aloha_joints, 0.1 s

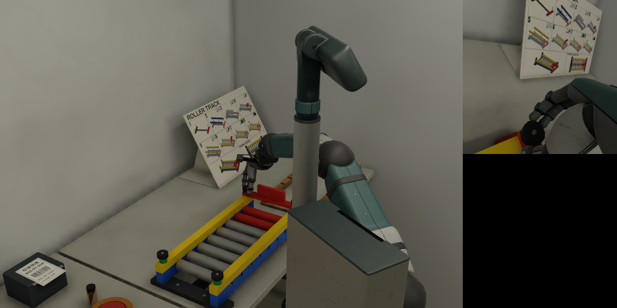R joints -83 49 63 29 22, 127 748 105, -22 10 -97, 42 91 0, 33, tips 12 23 124, 25 70 126, 7 73 125. Torso joints 499. Base. Camera -663 -656 955, 42 81 -41, 88 -47 -2
[-1.446, 0.847, 1.102, 0.510, 0.392, 0.34, 0.012, 0.023, 0.124, 0.025, 0.070, 0.126, 0.007, 0.073, 0.125, 0.499, 0.000, 0.000, 0.000]

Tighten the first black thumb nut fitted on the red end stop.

[-1.452, 0.867, 1.051, 0.559, 0.252, 0.42, 0.015, 0.019, 0.124, 0.024, 0.075, 0.126, 0.007, 0.074, 0.125, 0.499, 0.000, 0.000, 0.000]
